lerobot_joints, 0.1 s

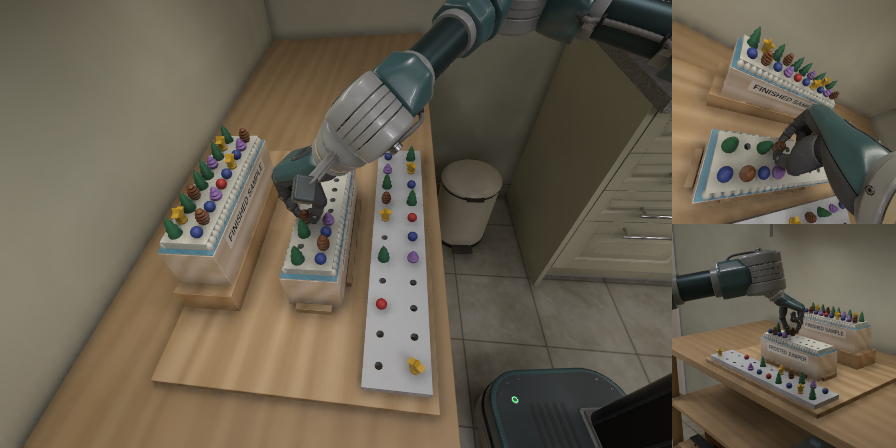R joints 105 46 -108 97 -121 78 -92, 634 -221 130, 4 -3 -100, 85 -53 5, 6, tips 15 32 124, 16 60 125, 7 45 62, -11 43 56, -22 42 51. Torso joints 665. Camera 549 145 518, 7 -66 -75, -100 1 -10
{"j1.pos": 105.2, "j2.pos": 45.8, "j3.pos": -108.2, "j4.pos": 97.1, "j5.pos": -120.8, "j6.pos": 78.3, "j7.pos": -91.9, "grip.pos": 6, "thumb_x.pos": 15.3, "thumb_y.pos": 31.8, "thumb_z.pos": 123.8, "index_x.pos": 15.9, "index_y.pos": 60.2, "index_z.pos": 125.3, "middle_x.pos": 6.8, "middle_y.pos": 45.3, "middle_z.pos": 62.4, "ring_x.pos": -10.5, "ring_y.pos": 42.5, "ring_z.pos": 56.0, "little_x.pos": -21.9, "little_y.pos": 41.5, "little_z.pos": 51.3, "t1.pos": 665.1}

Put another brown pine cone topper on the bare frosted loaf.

{"j1.pos": 105.1, "j2.pos": 45.8, "j3.pos": -108.2, "j4.pos": 97.1, "j5.pos": -120.8, "j6.pos": 78.3, "j7.pos": -91.9, "grip.pos": 0, "thumb_x.pos": 16.6, "thumb_y.pos": 40.4, "thumb_z.pos": 121.7, "index_x.pos": 16.7, "index_y.pos": 51.4, "index_z.pos": 122.9, "middle_x.pos": 6.8, "middle_y.pos": 45.3, "middle_z.pos": 62.3, "ring_x.pos": -10.7, "ring_y.pos": 42.8, "ring_z.pos": 55.7, "little_x.pos": -21.4, "little_y.pos": 41.5, "little_z.pos": 51.3, "t1.pos": 665.1}
